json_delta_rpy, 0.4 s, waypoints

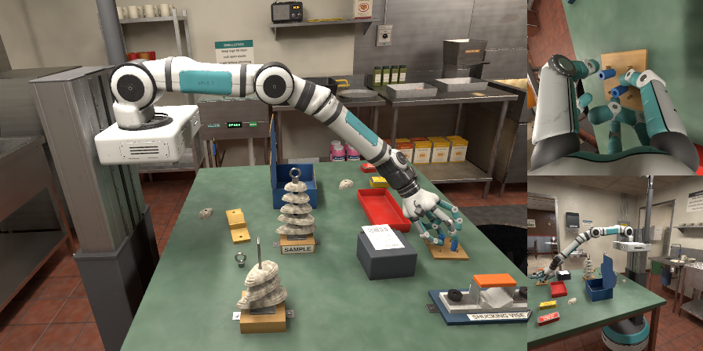R 878 -73 40, 54 -34 -77, -21 83 -52, 46, tips 0 -49 146, 22 -7 147, -12 -17 93, -13 18 147, -47 -15 147. Base. Camera 420 -933 633, -4 91 -41, 100 2 -5

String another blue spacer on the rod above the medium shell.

{"arm": {"position": {"x": 1.6, "y": 0.2, "z": 0.7}, "rotation": {"roll": 0.0, "pitch": -0.2, "yaw": 0.0}, "thumb": {"thumb_x": 0.0, "thumb_y": -0.2, "thumb_z": 0.9}, "index": {"index_x": -0.3, "index_y": 0.0, "index_z": -0.1}, "middle": {"middle_x": 0.2, "middle_y": 0.6, "middle_z": 0.0}, "ring": {"ring_x": 0.1, "ring_y": -0.3, "ring_z": -0.1}, "little": {"little_x": -0.5, "little_y": -0.5, "little_z": 0.4}}}
